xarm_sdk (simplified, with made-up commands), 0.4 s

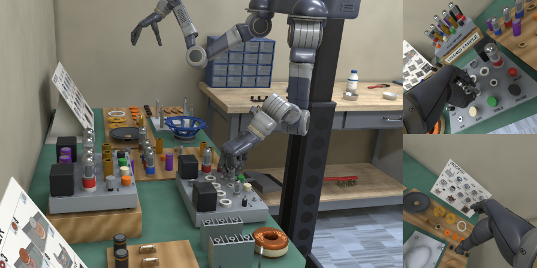R 541 -376 375, 0 0 -100, 100 0 0, 96, tips 15 -12 123, 21 106 124, 4 106 125, -13 107 122, -28 104 102. L 380 426 91, 0 0 -100, -100 0 0, 10, tips 16 -33 123, 24 -58 125, 6 -59 125, -11 -43 56, -22 -42 51. Base. Camera 774 1480 595, -25 -91 -33, -97 25 6
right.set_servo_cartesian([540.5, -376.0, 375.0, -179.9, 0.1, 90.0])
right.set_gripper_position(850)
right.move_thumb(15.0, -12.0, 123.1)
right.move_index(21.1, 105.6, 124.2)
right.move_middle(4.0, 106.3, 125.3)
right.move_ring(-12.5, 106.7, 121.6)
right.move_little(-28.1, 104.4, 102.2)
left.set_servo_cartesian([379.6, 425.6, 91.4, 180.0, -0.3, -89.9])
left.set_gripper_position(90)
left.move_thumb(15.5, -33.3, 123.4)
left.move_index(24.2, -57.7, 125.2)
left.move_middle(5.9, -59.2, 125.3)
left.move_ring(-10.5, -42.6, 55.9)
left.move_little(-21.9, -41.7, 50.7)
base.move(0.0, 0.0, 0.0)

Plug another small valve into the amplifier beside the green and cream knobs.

right.move_thumb(14.9, -12.0, 123.1)
left.set_servo_cartesian([380.5, 424.7, 88.5, 180.8, 0.5, -89.9])
left.set_gripper_position(0)
left.move_thumb(18.3, -59.8, 111.6)
left.move_index(21.2, -43.4, 119.2)
left.move_middle(4.9, -44.0, 117.9)
left.move_ring(-10.3, -42.5, 55.8)
left.move_little(-21.4, -41.2, 51.5)
base.move(0.2, 0.1, 0.0)
